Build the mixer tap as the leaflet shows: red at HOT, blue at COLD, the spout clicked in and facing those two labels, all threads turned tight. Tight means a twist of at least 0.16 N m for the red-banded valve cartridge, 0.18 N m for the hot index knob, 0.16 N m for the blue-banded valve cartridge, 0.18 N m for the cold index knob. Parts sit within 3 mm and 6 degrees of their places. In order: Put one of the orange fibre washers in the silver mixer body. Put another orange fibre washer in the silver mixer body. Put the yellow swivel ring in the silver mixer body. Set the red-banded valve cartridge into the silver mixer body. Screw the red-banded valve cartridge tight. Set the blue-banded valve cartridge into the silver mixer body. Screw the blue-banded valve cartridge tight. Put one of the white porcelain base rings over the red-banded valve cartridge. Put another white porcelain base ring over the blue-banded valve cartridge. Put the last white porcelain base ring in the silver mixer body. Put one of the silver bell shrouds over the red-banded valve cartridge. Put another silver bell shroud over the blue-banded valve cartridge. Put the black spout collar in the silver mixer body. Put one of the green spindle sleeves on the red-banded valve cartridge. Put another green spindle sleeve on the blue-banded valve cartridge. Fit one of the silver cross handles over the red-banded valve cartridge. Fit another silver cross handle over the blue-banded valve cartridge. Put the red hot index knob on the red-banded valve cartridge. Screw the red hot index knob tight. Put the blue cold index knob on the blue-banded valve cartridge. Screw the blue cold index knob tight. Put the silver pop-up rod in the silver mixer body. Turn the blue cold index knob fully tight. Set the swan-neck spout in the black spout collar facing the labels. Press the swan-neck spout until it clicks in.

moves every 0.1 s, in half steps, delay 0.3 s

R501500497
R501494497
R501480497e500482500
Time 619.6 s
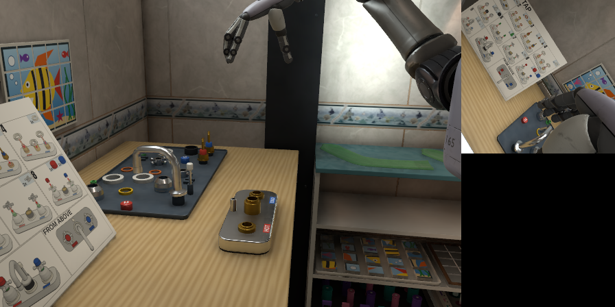C517 R514510440500600500400500496081t513490603i518589604m503590605r489590602e577474505

R501460497e500464500
R501442497e499446498
R501432497e501438497
R501432497e501438497
R501436497e499440498
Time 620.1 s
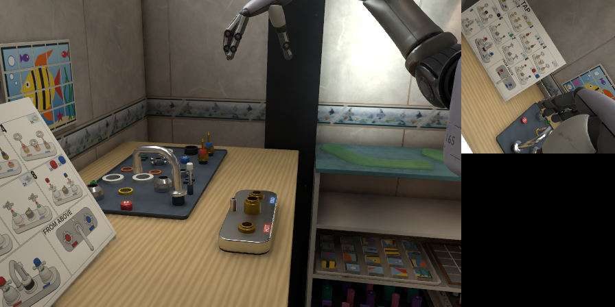C517 R514508440500600500400500497081t513490603i518589604m503590605r489590602e577472505

R501446497e498444501
R501462497e499452503
hold
hold
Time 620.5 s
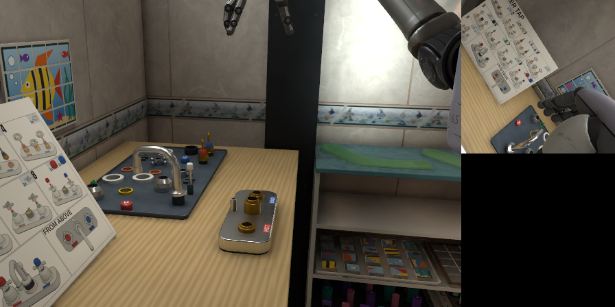C517 R514498440500600500400500496081t513490603i518589604m503590605r489590602e577462505

hold
hold
E501501
E511506
